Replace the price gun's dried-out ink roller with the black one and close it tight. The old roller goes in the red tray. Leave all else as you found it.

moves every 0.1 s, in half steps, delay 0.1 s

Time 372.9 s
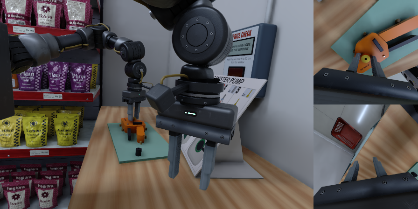C512 R520545318500600500414500551042e472464280 L483559451500600500439500421033e435468483

L500500500500614500500
L500500500500616500500
L500498500500616500500
L500498500500614500500
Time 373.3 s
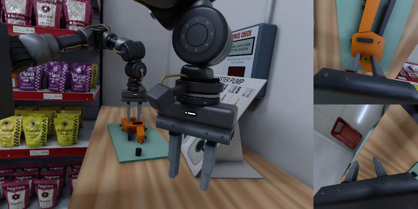C512 R520545318500600500414500551042e472464280 L483560451500600500401500487033e435469483

L501500498500614500500
L499500498500608500488
L498500499500572500500e499506502
L500500500500526500500
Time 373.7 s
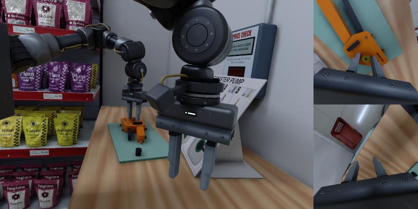C512 R520546318500600500414500551042e472464280 L483560450500600500418500558029e435468483

L500500500500464500500
L500500500500416500500
L500500500500392500496
L500500500500386500500
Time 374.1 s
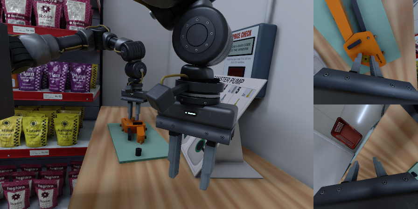C512 R520546318500600500414500551042e472464281 L483559450500600500403500523024e435470484

L500500500500384500500e499504502
L500500500500384500500
L500500500500384500500
L499500502500384500500
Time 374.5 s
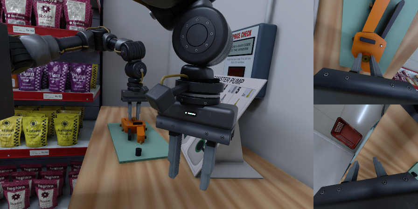C512 R520546318500600500414500551042e471464280 L483559450500600500411500455023e435471484

L498500499500384500500e499506504
L498500499500384500500
L498500499500386500500
L500500500500386500500
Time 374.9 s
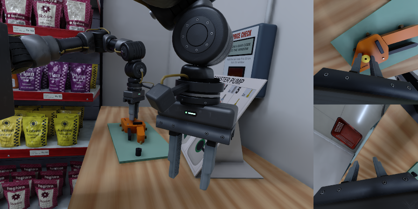C512 R520545318500600500414500551042e472464281 L483559451500600500469500405023e435473485

L500500500500384500500e502506501
L500500500500384500500e498492499
L500500500500384500500e499486496
L500500500500384500500
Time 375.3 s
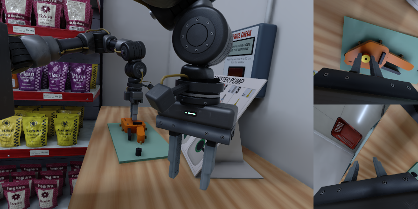C512 R520546318500600500414500551042e472464281 L483559451500600500554500416023e435473485

L501500498500384500500
L500500500500384500500e499502502
L500500500498384499500
L501500498500386500500e499500502
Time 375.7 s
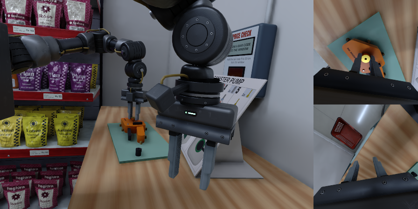C512 R520545318500600500414500551042e472464281 L483559451500600500595500470023e435474485

L501500498500384500500e501494498
L500500500500384500500
L500498500500384500500e501498498
L500498500500384500500
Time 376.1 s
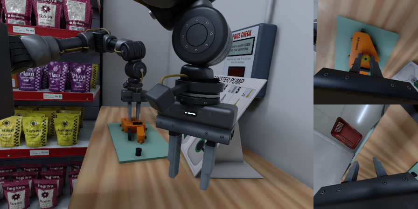C512 R520546318500600500414500551042e472464281 L483559451500600500589500546023e435473485

L500496500500384500500
L500496500498384499500e498500501
L500496500498384499500e497484497
L501496498500384500500
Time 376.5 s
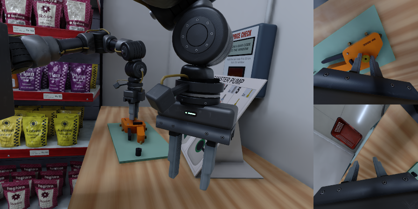C512 R520545318500600500414500551042e472464280 L483559451500600500530500595023e435474485

L499496498500384500500
L498498499500392500500e499506502
L499500502500428500500
L500500500500468500500
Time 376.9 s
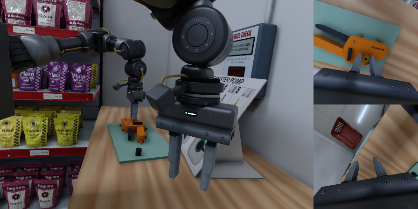C512 R520546318500600500414500551042e472464280 L483558451500600500457500590023e435473485

hold
hold
hold
L500488500
L494476498500502500500
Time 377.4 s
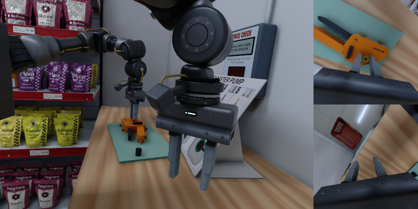C512 R520545318500600500414500551042e472464280 L483559451500600500451500587023e435473485

L470474489500514500500
L440482478500524500500e469482514
L419494472500530500500e464480514
L417508469500532500500e468490516
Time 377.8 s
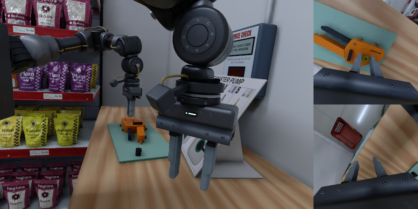C512 R520546318500600500414500551042e472464281 L477555449500600500458500591023e432471486

L440534476499532502500e488512511
L466556488499528502500
L488562497499518502500
L496554499
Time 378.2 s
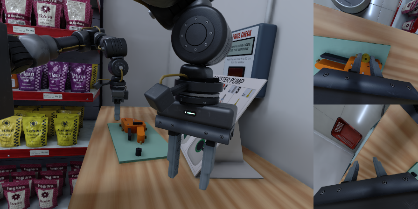C512 R520545318500600500414500551042e472464281 L465560444500600500478500598023e429472489

L498536499
L498518499
hold
L501502498
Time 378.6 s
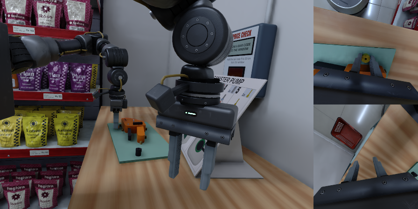C512 R520545318500600500414500551042e472464280 L464568444500600500481500598023e431476489

hold
hold
L500500500
hold
hold
hold
L500500500500500500514
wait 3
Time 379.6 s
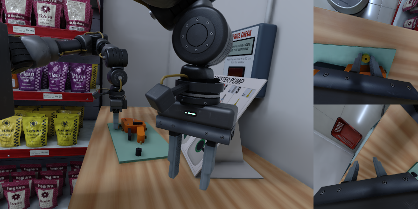C512 R520545318500600500414500551042e472464280 L464568444500600500481500598025e430477489

hold
hold
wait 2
L500468500
L504438499500498500492
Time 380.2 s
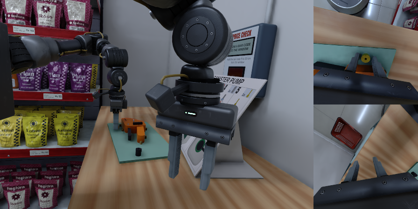C512 R520545318500600500414500551042e472464280 L464568444500600500481500598037e430477489

L527430493500494500500
L551448488500488500500
L579472486500484500500
L594490484500482500500e558480451
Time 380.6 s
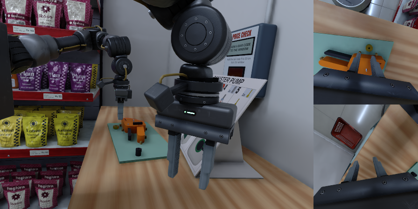C512 R520545318500600500414500551042e472464281 L471556443500600500476500597029e431471487

L590498485500484500500e559484449
L570500488501488498500
L542500492501494498500
L518500497
